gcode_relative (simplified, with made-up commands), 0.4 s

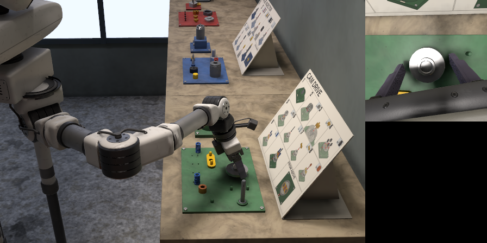R 769 185 919, 30 17 -94, 48 -88 -1, 84. Base. Camera 924 -1001 1734, -23 84 -49, 97 26 -1

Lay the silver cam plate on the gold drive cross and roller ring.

G91 G1 X0.1 Y-0.2 Z-4.9 A0.0 B0.0 C0.0 S60.9
